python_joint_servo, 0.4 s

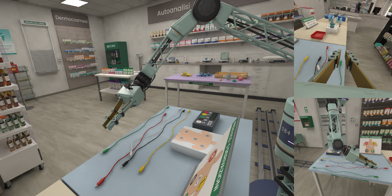R joints 9 58 83 88 54 46, 1086 116 134, 47 75 -47, 85 -53 0, 20. Torso joints 155. Camera 849 729 451, 7 -95 -30, -100 -5 -6
arm.servo_j([0.151, 1.014, 1.441, 1.534, 0.943, 0.799])
arm.gripper.move(0.020)
torso.move(0.155)

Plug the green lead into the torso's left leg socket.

arm.servo_j([0.151, 1.017, 1.442, 1.540, 0.944, 0.792])
torso.move(0.112)
